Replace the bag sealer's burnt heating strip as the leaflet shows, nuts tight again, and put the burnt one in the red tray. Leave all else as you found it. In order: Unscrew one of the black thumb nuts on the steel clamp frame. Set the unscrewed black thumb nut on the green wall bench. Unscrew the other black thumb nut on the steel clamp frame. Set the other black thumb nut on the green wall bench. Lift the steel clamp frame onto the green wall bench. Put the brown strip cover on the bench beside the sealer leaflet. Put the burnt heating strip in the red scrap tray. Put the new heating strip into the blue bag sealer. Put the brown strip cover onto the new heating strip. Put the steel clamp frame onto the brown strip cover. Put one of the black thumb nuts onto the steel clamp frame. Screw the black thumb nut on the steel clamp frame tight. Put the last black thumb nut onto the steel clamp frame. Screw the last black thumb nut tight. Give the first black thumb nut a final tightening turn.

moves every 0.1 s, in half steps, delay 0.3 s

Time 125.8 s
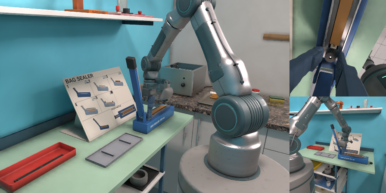C516 R506603522500599490586495449033e541474469

R506498522
R498498508
R486498485
R481496469
R486496469
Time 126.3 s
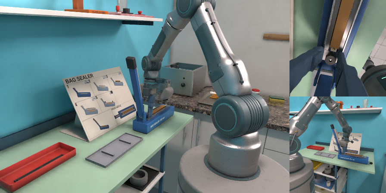C516 R506603525500599490586495449033e541474470

R502496487
R518498510
R521498527
R512498528
R497498507
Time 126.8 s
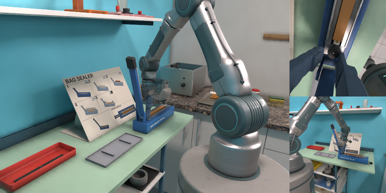C516 R503603520500599490586495449033e540473468

R487498482
R481496469
R484496470
R500496488
R518498510
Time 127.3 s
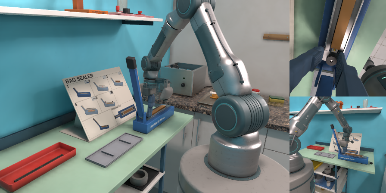C516 R506603524500599489586495449033e540474470

R522498524
R514498527
R497498507
R485498483
R481496469
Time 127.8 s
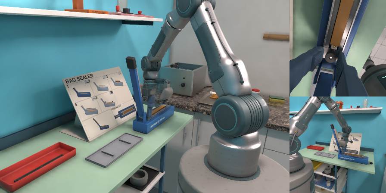C516 R506603523500599490586495449033e541474469

R484496470
R500496488
R518498510
R523498526
R514498527
